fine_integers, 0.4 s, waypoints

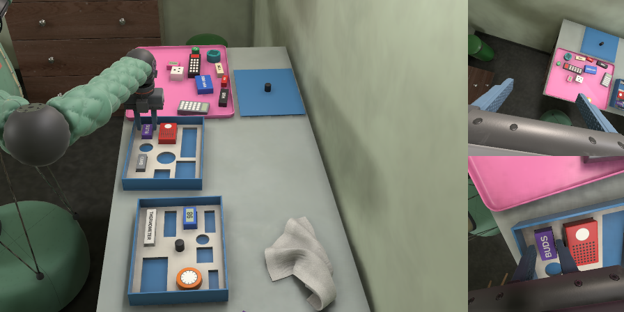R 587 -198 42, 0 0 -100, 99 -12 0, 35. L 584 386 478, 43 0 -90, 0 -100 0, 110. Base. Camera 659 -1447 966, 12 75 -65, 99 -14 2
58667,-19816,4210,-23458,-20876,2,3486,58367,38610,47795,-30621,2,-6964,11000,0,0,0

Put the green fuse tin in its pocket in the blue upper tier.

59920,-16586,7773,-23459,-20892,12,4385,58289,38562,47843,-30625,1,-6965,11000,-1,-1,-1
